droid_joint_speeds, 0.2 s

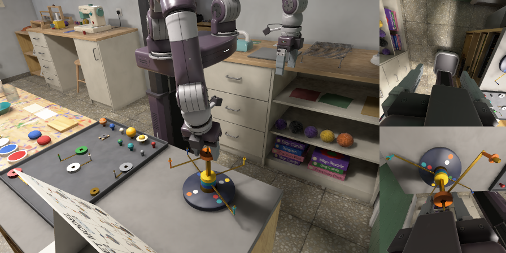R joints 35 51 16 87 17 43 24, 395 -371 165, -10 32 -94, -96 -28 0, 47. L joints -12 14 28 106 0 31 12, 397 118 283, 0 0 -100, 0 -100 0, 94. Torso joints 828. Base. Camera 784 -838 621, -60 62 -51, 74 67 -6

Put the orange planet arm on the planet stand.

[0.00, 0.16, 0.03, -0.11, 0.03, -0.08, -0.04, 0.60, 0.00, 0.00, 0.00, 0.00, 0.00, 0.00, 0.00, 0.00, 0.000, 0.000, 0.000, 0.00]
